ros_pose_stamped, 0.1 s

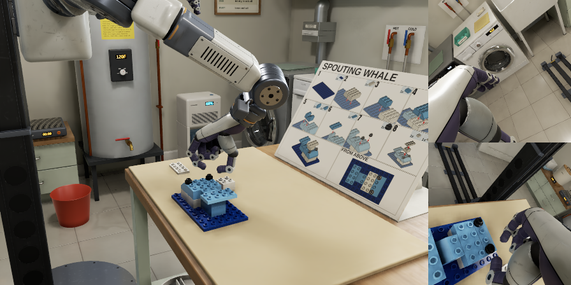R 270 -566 67, -3 3 -100, -64 77 4, 14, tips 18 27 107, 17 67 108, 7 44 68, -10 41 59, -22 41 54. L 561 255 400, 0 0 -100, -100 0 0, 96, tips 15 12 123, 21 -106 124, 4 -106 125, -13 -107 122, -28 -104 102. Base. Camera -79 -1262 390, 43 85 -31, 89 -45 0
right_pose: {position: {x: 0.2697, y: -0.5656, z: 0.0669}, orientation: {x: 0.340, y: -0.940, z: -0.019, w: 0.007}}
right_gripper: {position: 0.0138}
right_thumb: {thumb_x: 0.0176, thumb_y: 0.0266, thumb_z: 0.1067}
right_index: {index_x: 0.0172, index_y: 0.0669, index_z: 0.1077}
right_middle: {middle_x: 0.0067, middle_y: 0.0439, middle_z: 0.0680}
right_ring: {ring_x: -0.0096, ring_y: 0.0413, ring_z: 0.0590}
right_little: {little_x: -0.0221, little_y: 0.0405, little_z: 0.0537}
left_pose: {position: {x: 0.5605, y: 0.2553, z: 0.3995}, orientation: {x: -0.708, y: 0.707, z: 0.000, w: 0.000}}
left_gripper: {position: 0.0960}
left_thumb: {thumb_x: 0.0151, thumb_y: 0.0120, thumb_z: 0.1231}
left_index: {index_x: 0.0211, index_y: -0.1057, index_z: 0.1242}
left_middle: {middle_x: 0.0040, middle_y: -0.1062, middle_z: 0.1253}
left_ring: {ring_x: -0.0125, ring_y: -0.1069, ring_z: 0.1215}
left_little: {little_x: -0.0281, little_y: -0.1044, little_z: 0.1022}
base: {forward: 0.0000, left: 0.0000, turn_left: 0.000}

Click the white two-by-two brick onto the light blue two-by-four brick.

right_pose: {position: {x: 0.2864, y: -0.5564, z: 0.0694}, orientation: {x: 0.235, y: -0.972, z: -0.017, w: 0.003}}
right_gripper: {position: 0.0139}
right_thumb: {thumb_x: 0.0176, thumb_y: 0.0268, thumb_z: 0.1062}
right_index: {index_x: 0.0171, index_y: 0.0677, index_z: 0.1076}
right_middle: {middle_x: 0.0062, middle_y: 0.0438, middle_z: 0.0728}
right_ring: {ring_x: -0.0096, ring_y: 0.0406, ring_z: 0.0641}
right_little: {little_x: -0.0210, little_y: 0.0397, little_z: 0.0577}
left_pose: {position: {x: 0.5605, y: 0.2553, z: 0.3993}, orientation: {x: -0.708, y: 0.707, z: 0.000, w: 0.000}}
